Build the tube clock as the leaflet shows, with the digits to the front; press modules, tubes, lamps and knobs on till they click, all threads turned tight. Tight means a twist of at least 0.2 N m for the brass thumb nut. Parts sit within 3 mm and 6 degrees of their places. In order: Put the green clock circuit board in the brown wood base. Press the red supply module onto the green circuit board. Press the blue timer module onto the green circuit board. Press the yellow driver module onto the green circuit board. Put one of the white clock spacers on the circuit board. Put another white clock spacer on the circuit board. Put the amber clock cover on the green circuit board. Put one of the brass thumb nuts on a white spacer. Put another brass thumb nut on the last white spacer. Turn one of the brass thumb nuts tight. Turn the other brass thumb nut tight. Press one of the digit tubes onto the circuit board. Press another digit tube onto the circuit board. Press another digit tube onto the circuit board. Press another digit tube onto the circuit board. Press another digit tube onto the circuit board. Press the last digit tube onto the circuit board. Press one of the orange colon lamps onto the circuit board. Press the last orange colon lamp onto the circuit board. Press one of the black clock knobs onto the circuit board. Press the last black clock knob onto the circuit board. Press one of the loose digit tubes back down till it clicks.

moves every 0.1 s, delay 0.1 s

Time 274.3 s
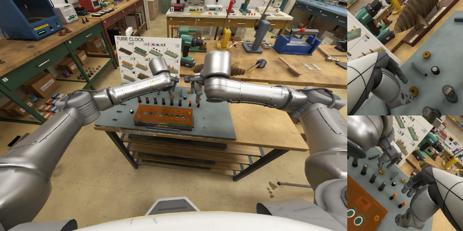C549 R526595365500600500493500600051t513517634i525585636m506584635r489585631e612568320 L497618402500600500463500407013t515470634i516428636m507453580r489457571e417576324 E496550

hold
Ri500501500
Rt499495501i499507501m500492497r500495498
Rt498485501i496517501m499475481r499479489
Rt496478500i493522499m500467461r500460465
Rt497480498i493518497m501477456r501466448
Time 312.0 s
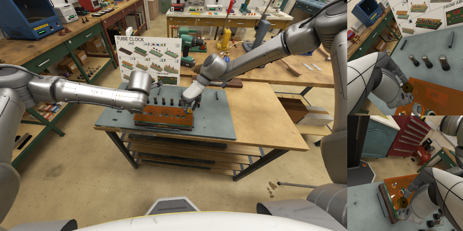C549 R521614357500600500413500450013t515530634i516572635m506547580r489543571e595514328 L455614365500600500564500423014t515471635i516429635m506453580r489456571e389548316 E496550

R500499498500555500500t503531488i505469487r500500497 L499499498500555499500t503469488i505530488m500500496
R500498497501558500500t503530488i505470487m500500497r500500497 L499498498501558499500t503468487i505530487m500500497r500500497e461487466
R500498498501558500500t503530488i504470487m500500497r500500497 L499498498501558499500t503469488m500500497r500500497
R500498498501557501500t503531487i503471487m500500497r500500497 L499498498500558499500t503470488m500500497r500500497
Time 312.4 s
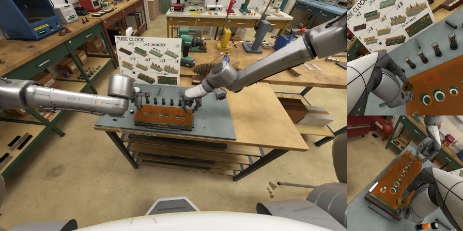C549 R520614357500600500402500519008t516533634i519568635m507547576r489543568e603509321 L455614365499600499499499400008t516467634i519433635m506453576r489456568e374543305 E496550

R499499498501553501500t504530488i504473488m500500497r500501497e490494504 L500499498499554499500t503473489i502527488m500500497r500499497e491471487
R499499498501549500500t503527490i503478491m500500497r500501497e493509509 L500499498499550498500t502477491i501524490m500500497r500499497
R500499497500543499500t502523492i503483494m500500497r500501497e496520511 L500498499500543498500t502480493i501522492m501500497r500499497e519449510
R500499497500536499500t502519494i502487496m500500497r500501497e496523512 L499498501500535498500t502482494i503519493m501500497r500499497e524456513
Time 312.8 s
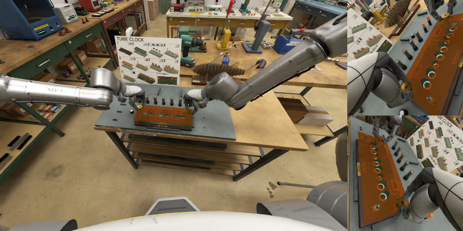C549 R521614358499600500442499581008t515532634i517566634m507547572r489544564e601506322 L455614365498600499430498429007t516466633i517432635m507453572r489455564e370532300 E496550

R499499498500531499500t502516496i502489497m500501498e490519513 L498498501500529500500t502484495i503517494m500499498e515485511
R498499498501529499500t501513496i501491497m500501498r500501499 L499498500500528500500t501487496i502515495m500499498r500499499e503518508
R498499499501534499500t501511497i501492497m500501499r500501499 L499499499500535500500t501488497m500499499e499541509
R497499499500545499500t501509498i501494498 L499498499499546500500t501485496i502518494m500499499
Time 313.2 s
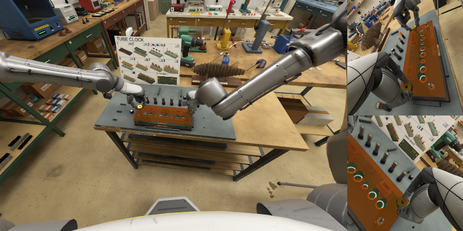C549 R521614357499600500485500599009t516532634i517567635m507548569r489545561e598513326 L454614365499600500406499467008t516467633i517432635m507453569r489454561e374524303 E496550

R498499500500554499500t501513496i501490497r500501500e446498520 L500498499499555500500t502481494i503522492
R499499500500558499500t502522493i503482494m500500501r500500501 L500498499499558500500t502481493i504524491
R498499499500546499500t503528489i504477491e456500512 L501498499499546500500t502483494i504521492
R499499498500524499500t503530489i504477491m500501500 L501498499498524500500t501484495i503520493
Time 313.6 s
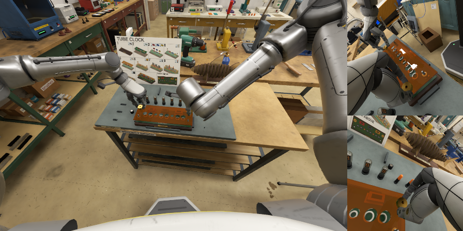C549 R521614357499600500553501585009t515532634i517567634m507548568r489547560e581513333 L455614365500600501407499537008t516466633i517432635m507452568r489454561e381540312 E496550

Rt503529489i504476491 Lt501484495
Rt503528490r500500499 L500498499500501501500t502481494i503523492
Rt502520493i503483494m500500499r500501499 L500498499t502481494
Rt501511497i501491497m500500498r500501498 Lt502482494i503521492
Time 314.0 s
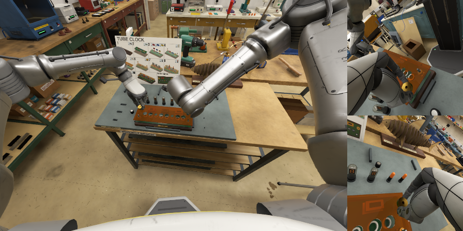C549 R521614357499600500570500572009t516533634i517567635m507549568r489546561e575512334 L455614365500600500417500556009t516467633i517432635m507452568r489454561e386542315 E496550

Rt501506499i501496499m500500499r500501499 L500498499t501484495i502519493
Rt500505499i500497499m500499501r500499501 Lt501487497i502516495
R500498499m500499503r500499503 Lt501489497i502514495
Rt501506498m500499503r500499503 Lt501490498i502513496
Rt501508498i501494499 Lt501492498i501510497
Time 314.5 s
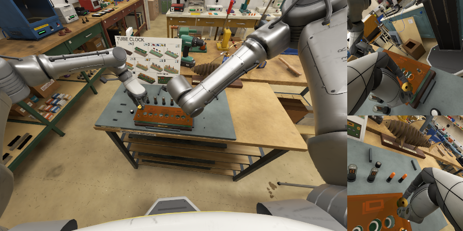C549 R521614357500600500570500572010t515532634i516569635m507548568r489546561e575512334 L455614365500600500417500556009t516467634i517432635m507452568r489454561e386542315 E496550

Rt501511497i501491498r500500499 Lt501493498
Rt501516496i502486496m500501499 Lt501494499i501509498
Rt501509498i501492498 L500498499500499500500t500496499i501506498
R500498499500496500500t500503499i500498499m499500500r500500501 L500498499500496500500t500499500i500502500
R500498499500489500500t500499500i500501500m500499501 L500498499500490500500t500500499i500500499
R500498499500472500500t500499500i500501500 L500498499500472500500t500501500i500500499e483491487
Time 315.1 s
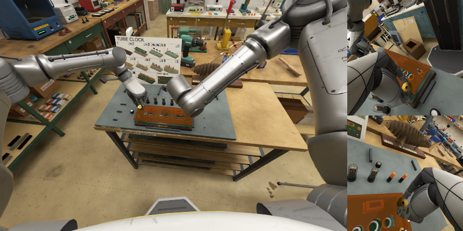C549 R521614357500600500568500573010t516532634i516569635m507548569r489546561e576512334 L455614365500600500416500554010t516468634i517431635m507452568r489454561e385542314 E496550

R501499499500455500500t500499500 L501499499500455500500i500500499
R501499498501449500500t500499500i500501500e546502486 L500499499501449500500t500501500
R502499498501451501500t500499500 L500499499501451500500t500502500i501500500
R502500499500457501500 L500499499501456500500i500499500e492465486
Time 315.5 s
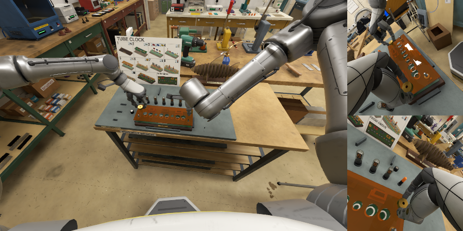C549 R520613357501600500522500598012t515530634i516571635m507547570r489546562e588512330 L455614365499600500400499504013t515469634i516429635m507452568r489454561e377535307 E496550

R502500499500464501500i500501500m500500502r500499502 L501499499501464499500
R501500499500469501500m500500505r500498504e525500487 L501499498501470499500e501477495
R501500499500471501500t500499500m500500505r500499505 L501500497500472499500m500501502r500501502
R500499499499467501500m499501504r500499505 L501500496500468499500m500501506r500502505
